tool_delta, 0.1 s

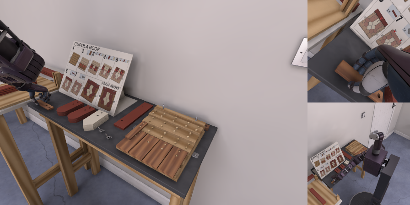R -521 452 730, 0 100 0, 52 0 85, 22, tips 13 20 104, 20 55 105, 5 55 105, -8 34 49, -18 34 44. Base. Camera 475, 3 50 87, 100 -6 0

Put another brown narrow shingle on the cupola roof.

R483498470500500493485t500512497i500495499m500494498r500501499l500500500
